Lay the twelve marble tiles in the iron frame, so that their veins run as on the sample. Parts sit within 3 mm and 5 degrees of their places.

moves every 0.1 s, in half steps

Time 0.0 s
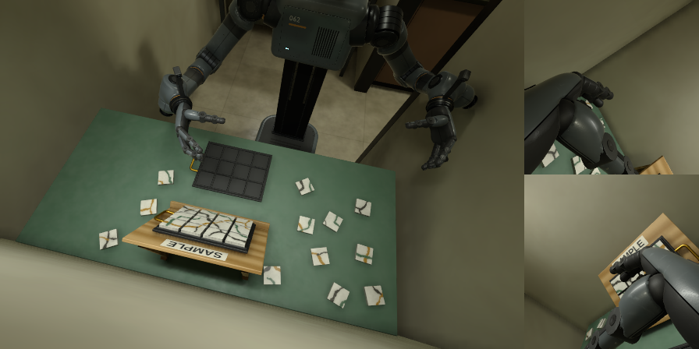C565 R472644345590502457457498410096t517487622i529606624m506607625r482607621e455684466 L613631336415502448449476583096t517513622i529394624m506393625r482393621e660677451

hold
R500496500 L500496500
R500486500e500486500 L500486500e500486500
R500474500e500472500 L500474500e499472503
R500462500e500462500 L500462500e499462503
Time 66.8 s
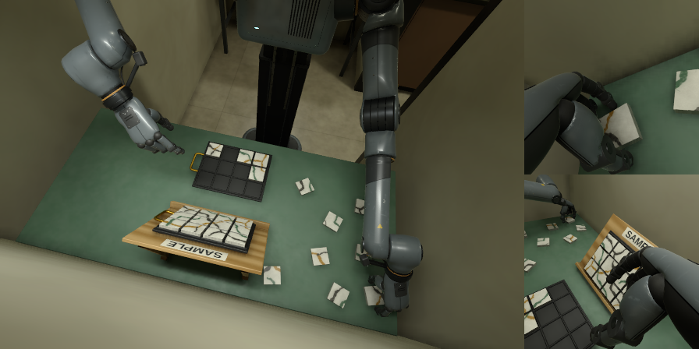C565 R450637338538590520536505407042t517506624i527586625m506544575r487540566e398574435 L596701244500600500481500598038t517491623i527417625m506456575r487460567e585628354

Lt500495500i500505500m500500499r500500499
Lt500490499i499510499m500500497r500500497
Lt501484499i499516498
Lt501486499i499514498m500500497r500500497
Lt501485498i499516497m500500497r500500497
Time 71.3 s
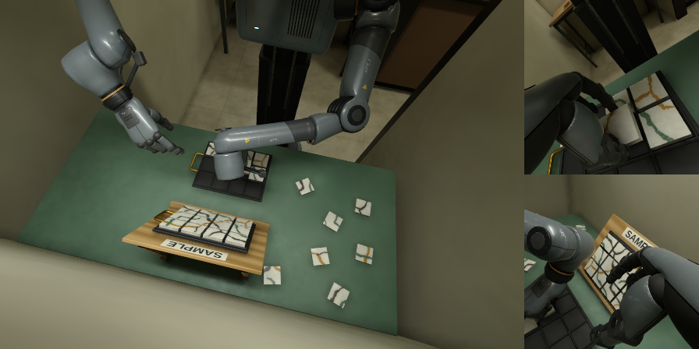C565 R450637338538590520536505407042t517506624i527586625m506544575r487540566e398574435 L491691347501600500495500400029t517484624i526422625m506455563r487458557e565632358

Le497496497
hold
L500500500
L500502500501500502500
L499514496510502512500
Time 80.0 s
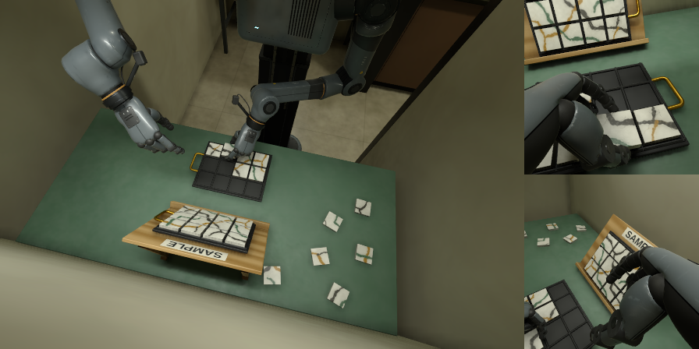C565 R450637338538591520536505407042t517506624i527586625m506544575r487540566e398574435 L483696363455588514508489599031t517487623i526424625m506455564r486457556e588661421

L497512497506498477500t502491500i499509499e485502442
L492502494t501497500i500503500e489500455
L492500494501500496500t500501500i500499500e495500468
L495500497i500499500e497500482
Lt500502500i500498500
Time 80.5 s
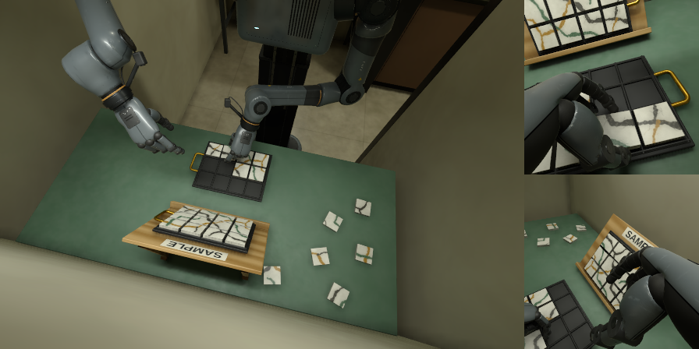C565 R450637338538590520536505407042t517506624i527586625m506544575r487540566e398575435 L481697362462591515506486599033t517488624i526422625m506455564r486457556e585661411

Lt500502500i500498500
Lt500506500i501493500m500501504r500501504
Lt500503500m500501507r500501505
Lm500501507r500501505
L500496500498500501500t500501500i500497500m500500506r500501505
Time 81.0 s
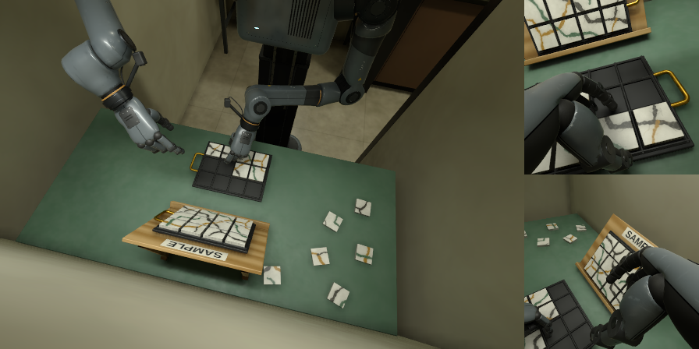C565 R450637338538590520536505407042t517506624i527586625m506544575r487540566e398575435 L481696362462591515506486599040t516492624i527415625m506456571r487459562e585661411

L501484502490500503500m500500504r500501505
L505472503483500505500m500500503r500501504
L525470494487492506500
L550476485496484507500
L580482474502474512500e558490533
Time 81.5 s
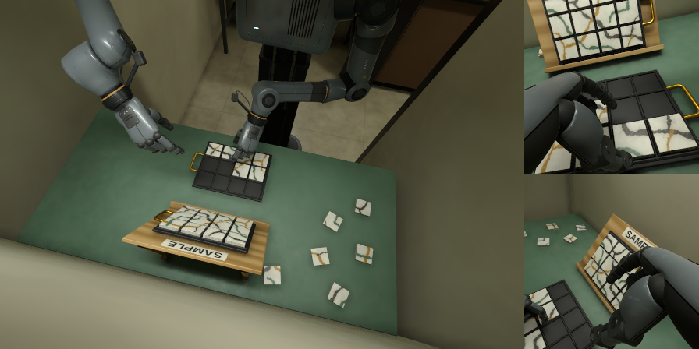C565 R450637338538590520536505407042t517506624i527586625m506544575r487540566e398575435 L488690360456590504499495600042t516493624i527414625m506457574r487460566e591661414

L604486465501464516500e573482547
L620492460499460519500e578474560
L625498458497458520500e574468568
L625502458497456518500e562466567
L625504458496454516500e549466565
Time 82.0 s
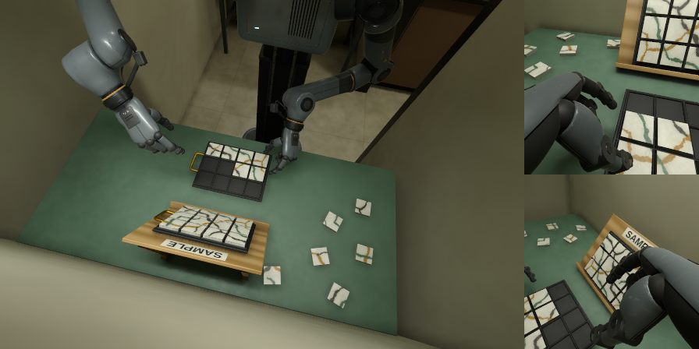C565 R450637338538590520536505407042t517506624i527586625m506544575r487540566e398575435 L521688348443581483462493592042t516493624i527414625m506456574r487460566e610654430

L625504458497454509500e534468559
L625502456497456505500e521474548
L623502457498456501500e511482536
L623502457501456498500e503490524
L622500455504454493500e495498510
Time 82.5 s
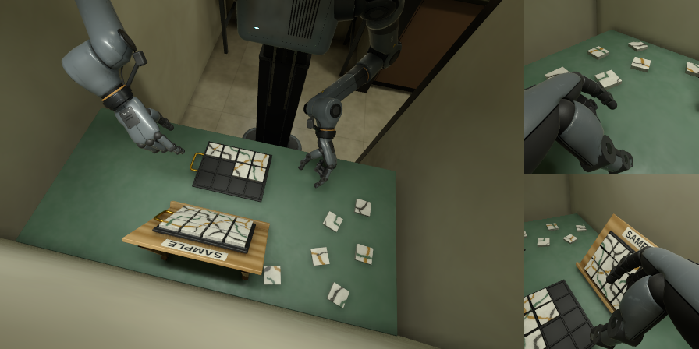C565 R450637338538590520536505407042t517506624i527586625m506544575r487540566e398575435 L555688336453579461429492570042t516493624i527414625m506456574r487460566e617647442

L622500453507454489500e491506497
L622502453511454488500e487514483
L619504452514456490500e485520471
L612508454512458492500e485520465
L601514460512462492500e486520460
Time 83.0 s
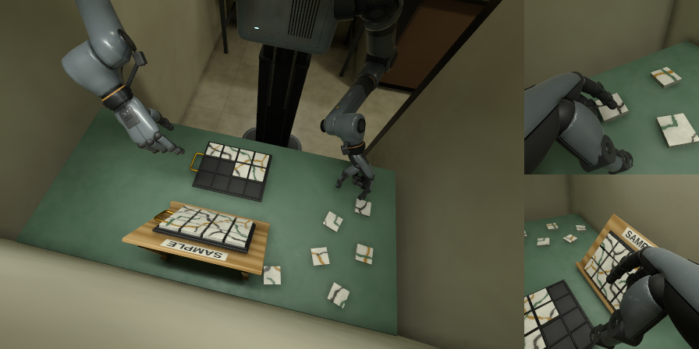C565 R450637338538590520536505407042t517506624i527586625m506544575r487540566e398574435 L588689324476586454407493536042t516493624i527414625m506456574r487460566e615650437

L580518468510468493500e489516464
L560518476507476496500
L539518484504484499500
L524518491502490499500
L511510497
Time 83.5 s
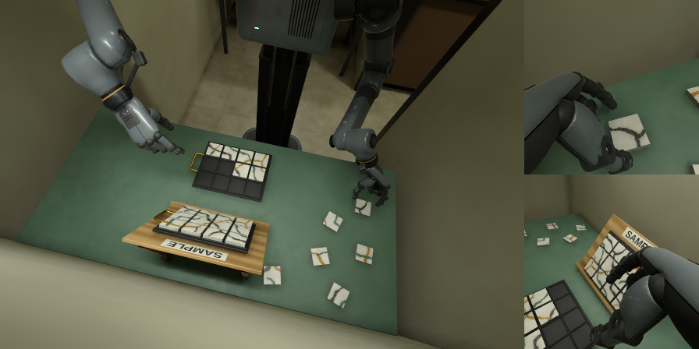C565 R450637338538590520536505407042t517506624i527586625m506544575r487540566e398574435 L601694319486588455402494519042t516493624i527414625m506456574r487460566e612652431

hold
L500500500
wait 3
L497514490
L493528483500498500500t500498500i500501500
L494530485
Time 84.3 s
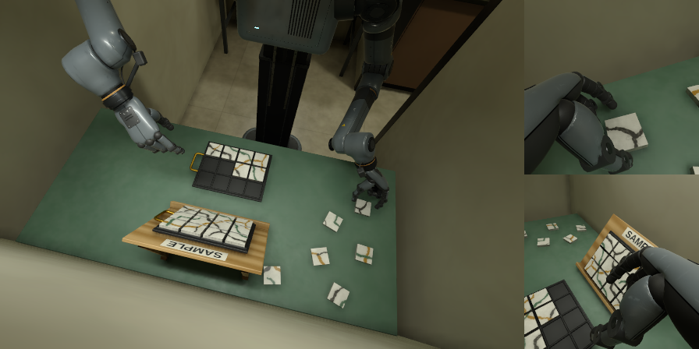C565 R450637338538590520536505407042t517506624i527586625m506544575r487540566e398574435 L601697317486588455402494519041t516493624i527414625m506456574r487460566e611653429

L495526491t501494500i500506500m500500498r500500498
L498518494t501497500i500503500m500500501r500500501
L499510498t500493500i499507500m500500501r500500501
Lt500498500i500504500
Lt500498500i500505500
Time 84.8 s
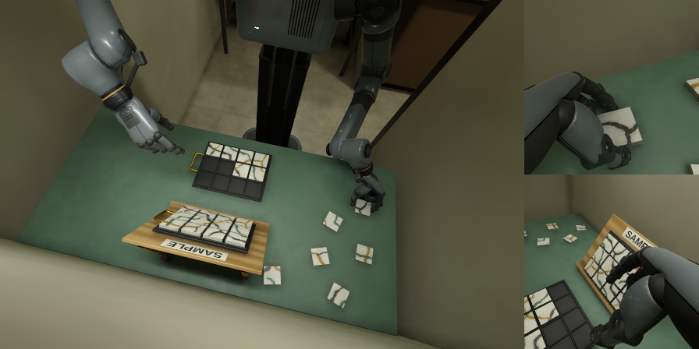C565 R450637338538590520536505407042t517506624i527586625m506544575r487540566e398574435 L600701315486588455402494518032t517487624i527420625m506457575r487460567e610654427

Lt500498500i500499500
Lt500497500
Lt500496500i499506499m500500499r500500499
Lt500491499i499513498m500500497r500500497
Lt501486498i499518497
Lm500500497r500500497
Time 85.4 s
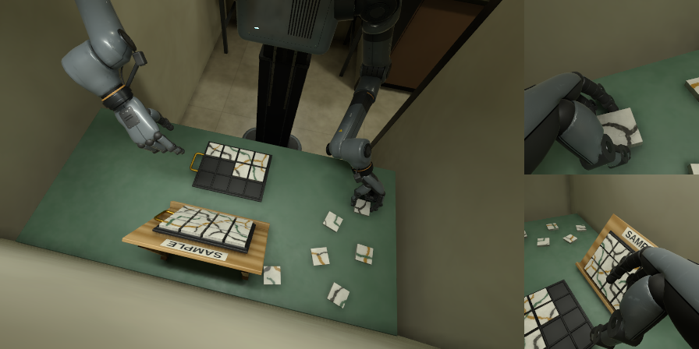C565 R450637338538590520536505407042t517506624i527586625m506544575r487540566e398574435 L600701315486588455402494518030t517486624i526423625m506456572r487460564e610654427

L500492500t501483498i499516497m500500497r500500497e508498498
L500478500i499516497m500500497r500500497
L493464504500506500500m500500497r500500497
L481458512500518500500
L461460522500538500500t504486498i499515497m500500497r500499497
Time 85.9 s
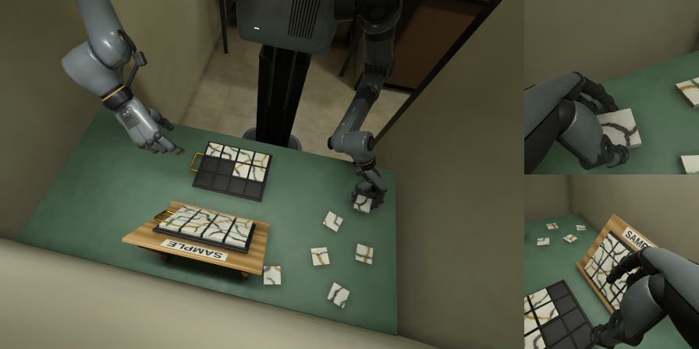C565 R450637338538590520536505407042t517506624i527586625m506544575r487540566e398575435 L597693317482588457404494528029t515485624i526423625m506456568r487460560e612653429

L441464532500558500500i499514497m500500497e555460536
L423472536500572500500t504487499i499513498m500500497r500499498e567448530
L411480537501582502500t503487498m500500497r500499498e570442517
L403490533501588502500m500499498e570442496
L400496528499588502500r500499499e567444467
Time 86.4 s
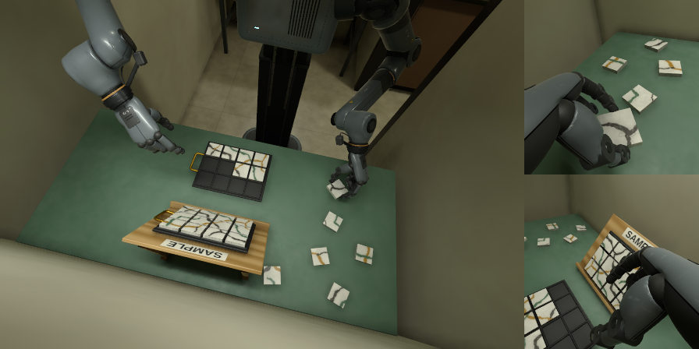C565 R450637338538590520536505407042t517506624i527586625m506544575r487540566e398574435 L573688327459589479446495584030t517485623i526423625m506456564r487458557e629640434

L396498523501588502500e562444436
L394500517501588502500e553446405
L393500513501590502500
L392500509501588502500t502486498i499514497
L390498504501586502500
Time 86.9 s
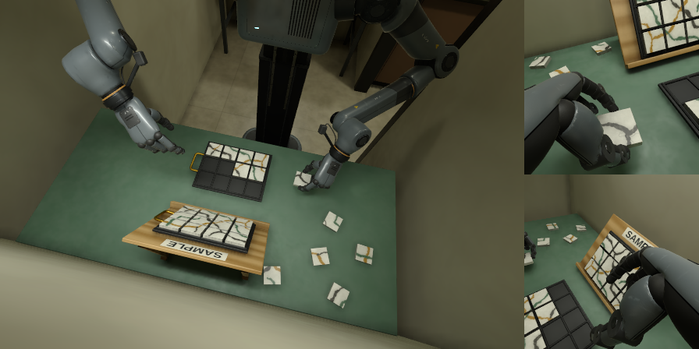C565 R450637338538591520536505407042t517506624i527586625m506544575r487540566e398574435 L543688333457589517525494597030t516486623i526423625m506455563r486457556e640627407

L391498499501586502500
L396498495501582502500t502485498
L400498492500576500500t503484498i499515497
L402496492500572500500
L402496492500570500500e397506399
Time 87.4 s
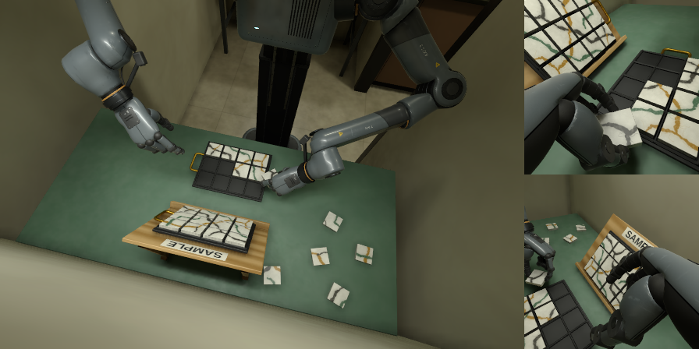C565 R450637338538591520536505407042t517506624i527586625m506544575r487540566e398574435 L516689333479589541583494555030t516486623i526423625m506455563r486457556e625619370

L399498490500568500500
L398502489500568500500
L409504490501562502500
L424504491501552502500
L441504492498540501500
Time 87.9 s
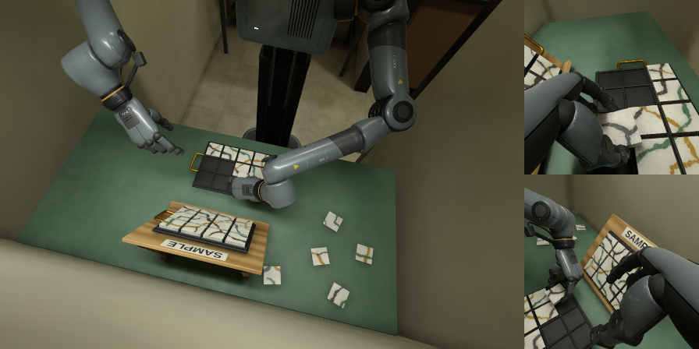C565 R450637338538590520536505407042t517506624i527586625m506544575r487540566e398575435 L493690331504588547600494503030t516486623i526423625m506455563r486457556e591624353

L457504494498530501500
L472506498498520501500
L483506499500512500500
L491504498500506500500
L498502499
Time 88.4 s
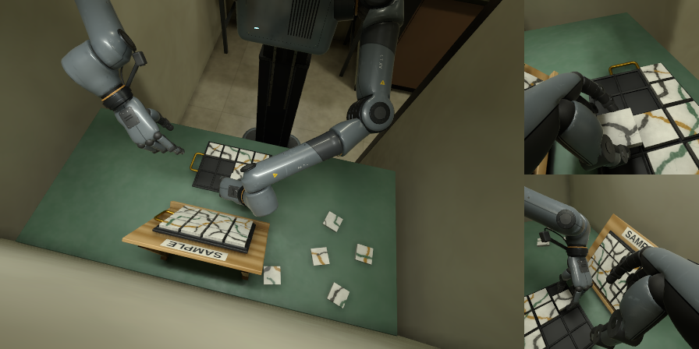C565 R450637338538590520536505407042t517506624i527586625m506544575r487540566e398575435 L487692330511588546599494488030t516486623i526423625m506455563r486457556e576624351

L499500498498500501500
hold
hold
L498510501486498510500
L497520503476496518500
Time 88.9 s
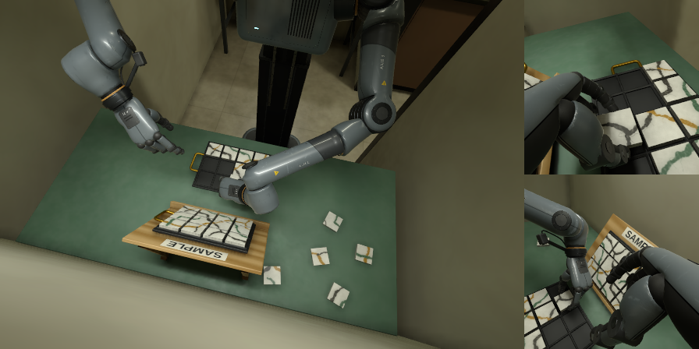C565 R450637338538590520536505407042t517506624i527586625m506544575r487540566e398575435 L486693330506592540599498489030t516486623i526423625m506455563r486457556e578625351

L504518505477496520500
L506508507482498516500t502488499i499511499
L509504508t501496500i500504500
L509502508t500501500i500499500
L506500505500500500500
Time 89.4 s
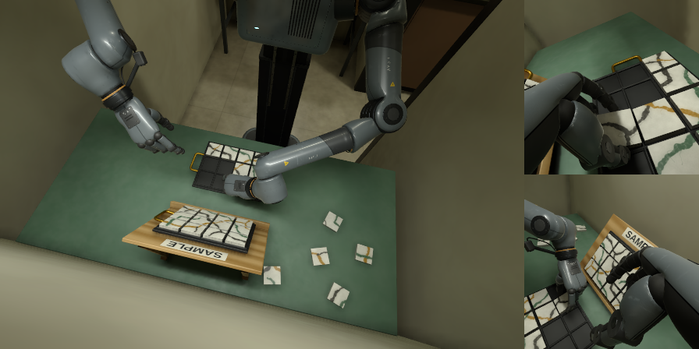C565 R450637338538590520536505407042t517506624i527586625m506544575r487540566e398575435 L488695331497595530599506491032t516487623i526421625m506455563r486457556e587628354

Lt500502500i500499500
Lt500502500i500498500
Lt500506500i500495500m500500502r500501502
Lt501505500i501495500m500501506r500501505
Lt501503500m500500506r500501505
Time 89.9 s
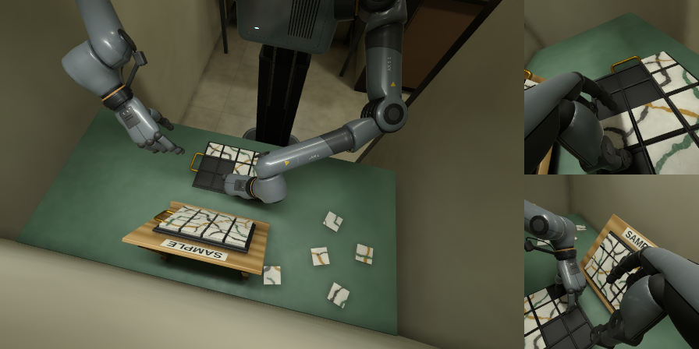C565 R450637338538590520536505407042t517506624i527586625m506544575r487540566e398575435 L488695331497595530599506491039t516492623i527417625m506456567r487459560e587628354

L500498500499500498500i500498500m500500506r500501506
L499486498497498490500t500502500i500497500m500500506r500501505e496480487
L502472499497496482500i500498500r500501504
L520470503502492485500t500501500
L545480505510484493500m500500501r500500501
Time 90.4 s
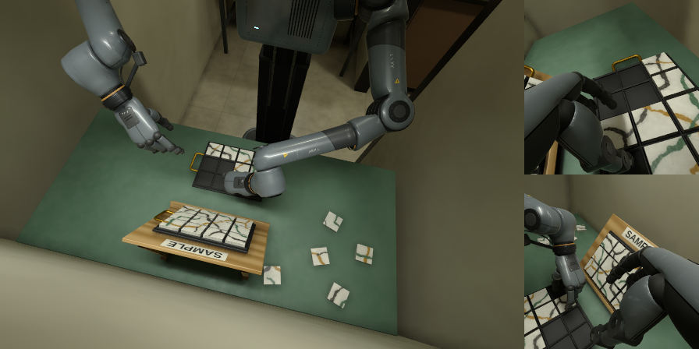C565 R450637338538590520536505407042t517506624i527586625m506544575r487540566e398574435 L491690332505595530600496495042t517494623i527414625m506456574r487460566e589623352

L578486504522470498500r500500501
L606490500533458498500
L624496490540446503500e611490544
L631500477542438506500e610486555
L624502455536430510500e600484562
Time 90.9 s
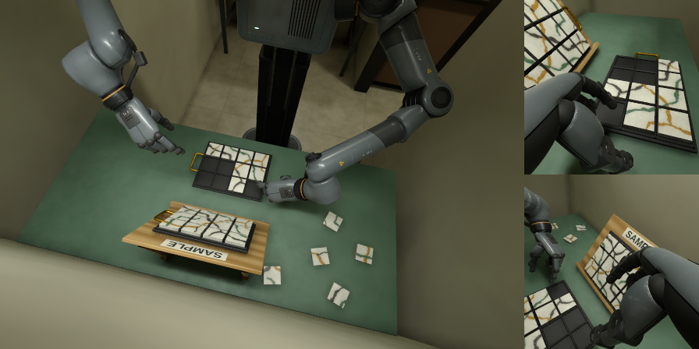C565 R450637338538590520536505407042t517506624i527586625m506544575r487540566e398575435 L521688329482581556591493540042t517494623i527414625m506456575r487460567e615621362

L612504433526422509500e582482559
L586504410512420505500e556478542
L556502396502424499500e530474518
L529502393496436495500
L506502400493448492500
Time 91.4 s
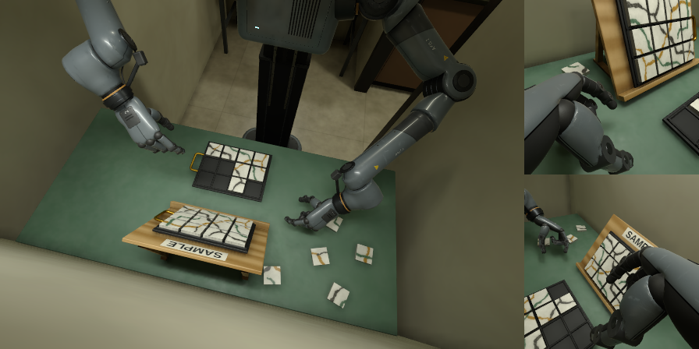C565 R450637338538590520536505407042t517506624i527586625m506544575r487540566e398574435 L537688303447576536547491588042t517494623i527414625m506456575r487460567e628615370

L488500405493456492500
L481500408494458493500
L470504398496458495500
L463508390496458495500
L460512395497462497500
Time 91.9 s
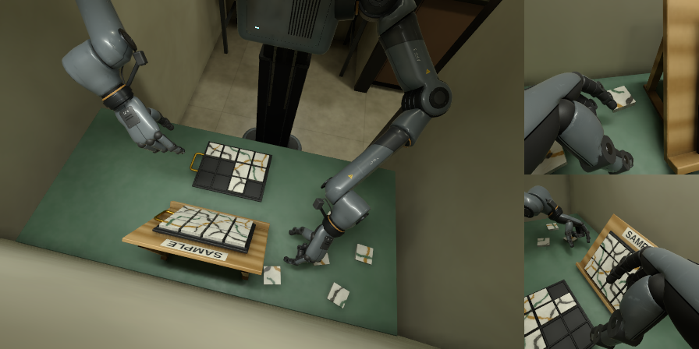C565 R450637338538591520536505407042t517506624i527586625m506544575r487540566e398574435 L531689275440579512509492599042t517494623i527414625m506456575r487460567e616623363

L460516408497468497500
L466516429498476499500
L472514450498484499500
L482512468498490499500
L486512481498494501500
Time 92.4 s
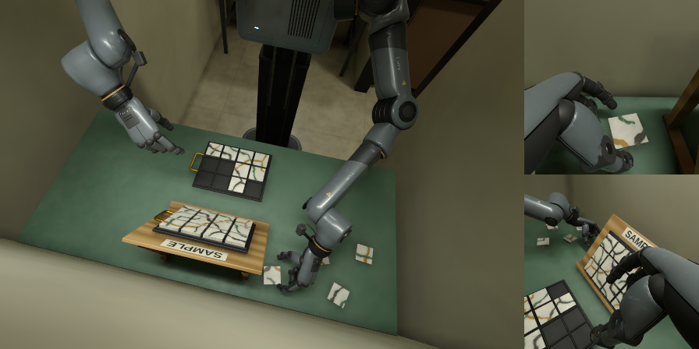C565 R450637338538590520536505407042t517506624i527586625m506544575r487540566e398574435 L524693260439579502492492599042t517494623i527414625m506456575r487460567e597630358

L493510492498496501500
hold
hold
hold
L487512500
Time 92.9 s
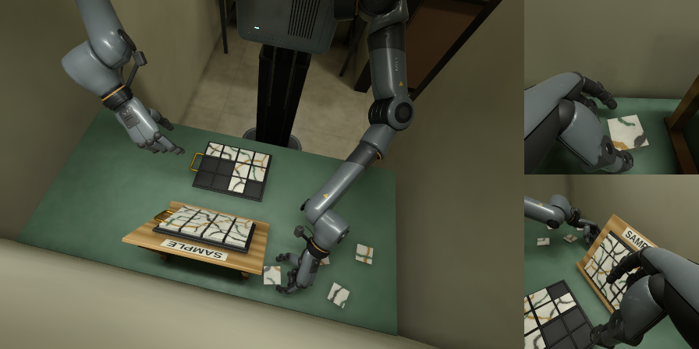C565 R450637338538590520536505407042t517506624i527586625m506544575r487540566e398574435 L524695259439579500491493599042t517494623i527414625m506456575r487460567e595631358

L477524499500498500500t500498500i500502500
L477526499i500503500
L485522498t500493500i499507500m500500498r500500498
L494516500t500497500i500504500m500500501r500500501
L498510501t500493500i499505500m500500501r500500501
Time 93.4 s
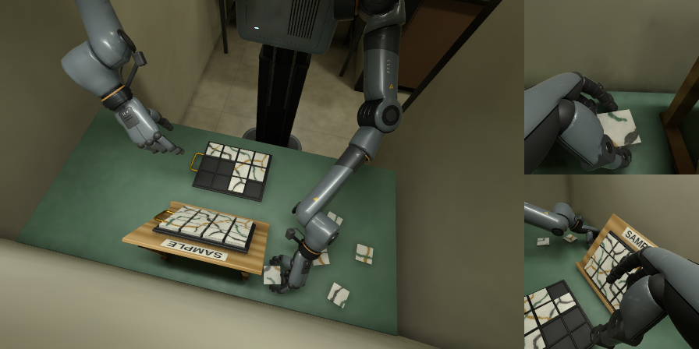C565 R450637338538590520536505407042t517506624i527586625m506544575r487540566e398574435 L520701258439579500490492599035t517489623i527420625m506456574r487460566e588633358

Lt500497500i500499500r500500501
Li500499500
Lt500497500
Lt500496500
Lt500497500i500504500
Lt500491499i499511499m500500497r500500497
Lt501486498i499516498
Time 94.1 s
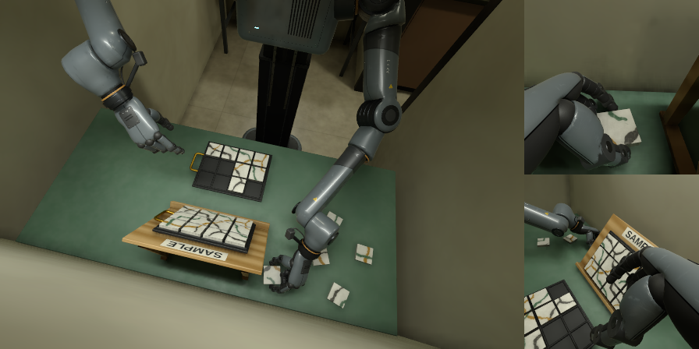C565 R450637338538590520536505407042t517506624i527586625m506544575r487540566e398574435 L519701259439579500490492599030t517485624i526421625m506456574r487460566e588633358

Lt501485498m500500497r500500497
L501502498t501483497i499516497m500500497r500500497
Lm500500497r500500497
Lm500500497r500500497
Lm500500497r500500497
hold
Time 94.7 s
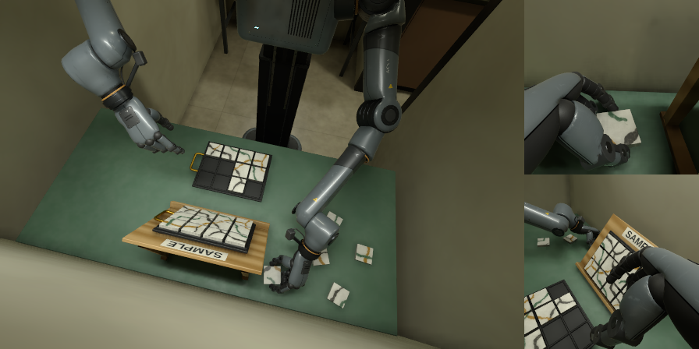C565 R450637338538590520536505407042t517506624i527586625m506544575r487540566e398574435 L519701258439579500490492599029t517484623i526422625m506456568r487460560e587632358

Lm500500497r500499497
L500494500
L500478500m500500497
L500466500498504501500m500499498r500499499
L502464501500512500500
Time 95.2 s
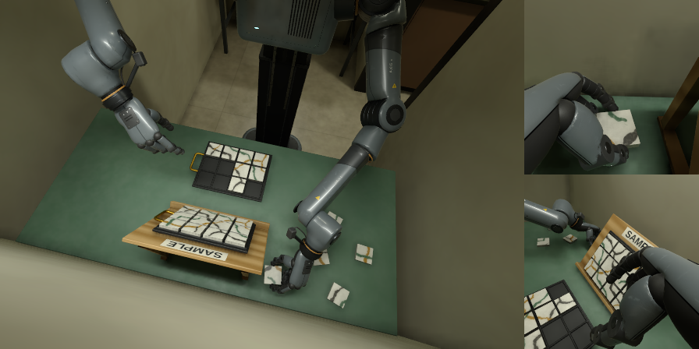C565 R450637338538590520536505407042t517506624i527586625m506544575r487540566e398574435 L520696258439579501492493599029t515484623i526422625m506455564r487458557e590632358

L506468505500522500500e528458475
L506474507501532502500e522448468
L509480510501536502500t504485498i499515497m500500499r500499499e509456474
L510482514501536502500e501472483
L511484522503538503500
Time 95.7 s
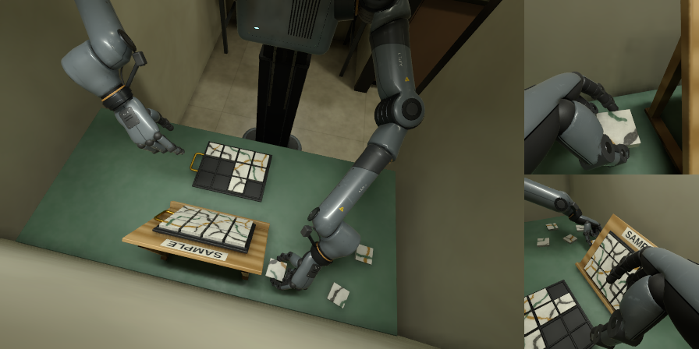C565 R450637338538590520536505407042t517506624i527586625m506544575r487540566e398574435 L522691262441579519522492597029t516484623i526422625m506455563r486457556e594622352

L511484530503544503500
L516486547503552503500
L526492567504564505500t503483498
L534496592506570505500
L536496612506570505500
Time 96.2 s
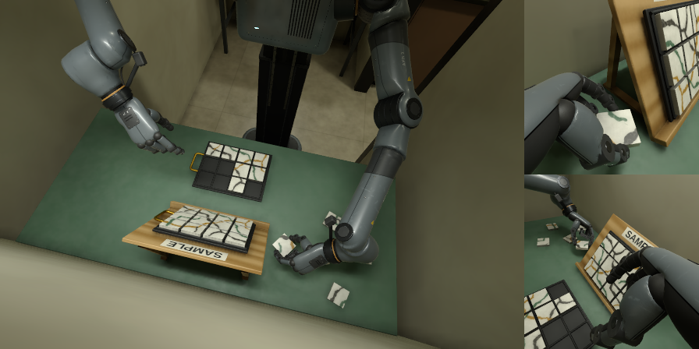C565 R450637338538590520536505407042t517506624i527586625m506544575r487540566e398574435 L528688281458576549569492572029t516484623i526422625m506455563r486457556e594622352

L539498622506566505500e545506518
L534500628505560503500t503485498e555504523
L527500632504552501500e563504529
L517500635504548499500
L505500634502544499500
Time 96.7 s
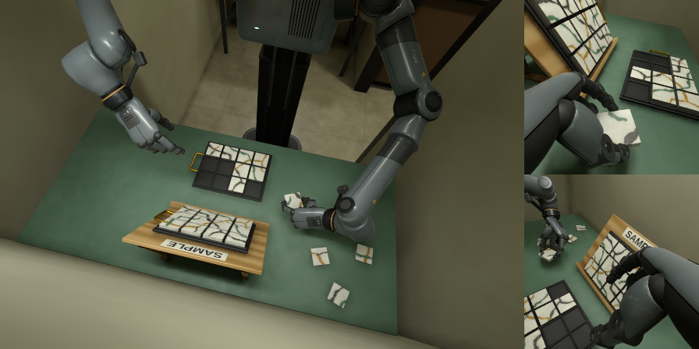C565 R450637338538590520536505407042t517506624i527586625m506544575r487540566e398575435 L536688315486575565595492529029t516484624i526422625m506455563r486457556e610623359

L488500635500542500500t503486498i499514498
L466500629498538499500
L441500616498532499500e502506506
L414502597498526499500
L390502571496522499500
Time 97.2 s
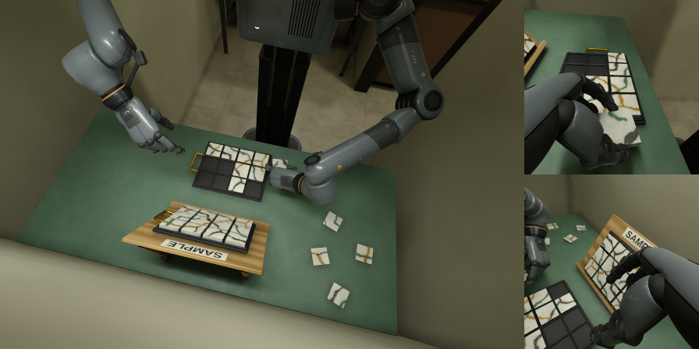C565 R450637338538590520536505407042t517506624i527586625m506544575r487540566e398574435 L522689346507577563600492499029t517484624i526422625m506455563r486457556e613625363

L376504545496516501500
L370506524496512501500
L375508508496508501500t502485498i498515498e393514471
L384506497496504501500e395504477
L401506490496502501500e404500487
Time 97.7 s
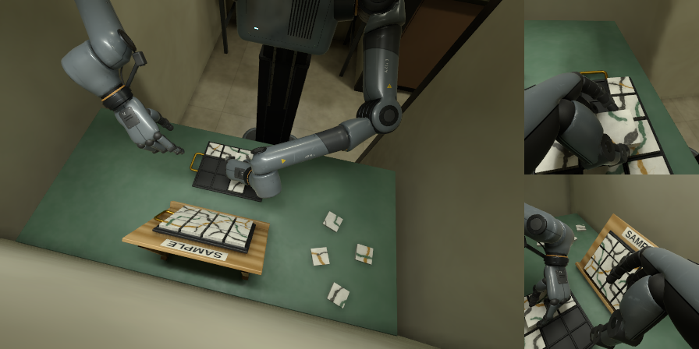C565 R450637338538590520536505407042t517506624i527586625m506544575r487540566e398575435 L488690350512579561599492490029t516484624i526422625m506455563r486457556e586631356

L419506489e415498494
L440506489
L462506491t503487498i499514497
L479504494i499513498
L493502498t503488498
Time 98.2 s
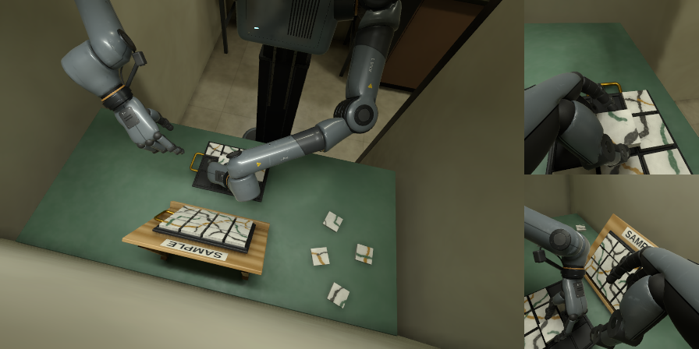C565 R450637338538590520536505407042t517506624i527586625m506544575r487540566e398575435 L476692348512579560599492490029t517484624i526422625m506455563r486457556e569630355

L500500500498500501500t503486498
Lt503485498i499514498
Lt503484498i499515498
Lt502484498
L500502500498500499500
L502510499482500497500t502486498
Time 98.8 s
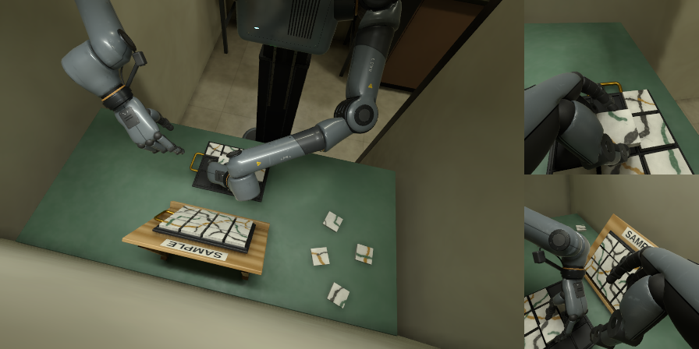C565 R450637338538590520536505407042t517506624i527586625m506544575r487540566e398575435 L476692348512580559599492490029t517484623i526422625m506455563r486457556e570630356

L502518501469498495500
L501514504469498495500t503487498i499514497
L498508509475500495500t502490499i499510498
L495502510t501497500i500503500
L495500510t499500500i500499500
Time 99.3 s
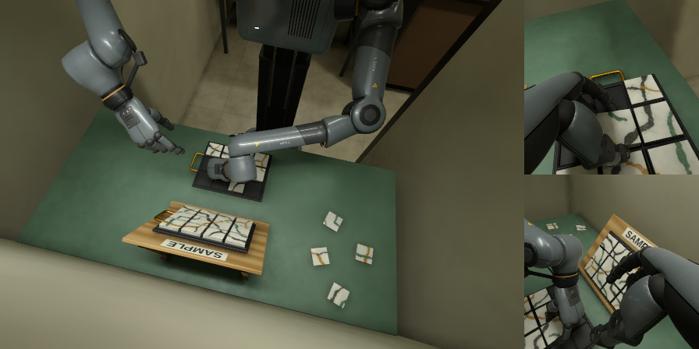C565 R450637338538590520536505407042t517506624i527586625m506544575r487540566e398575435 L476696348516590540599486493030t517485624i526421625m506455563r486457556e574629354

Lt500501500i500499500
Lt500501500i500498500
L499500502t500502500i500497500
Lt500506500i500494500m500500502r500501502
Lm500500506r500501505
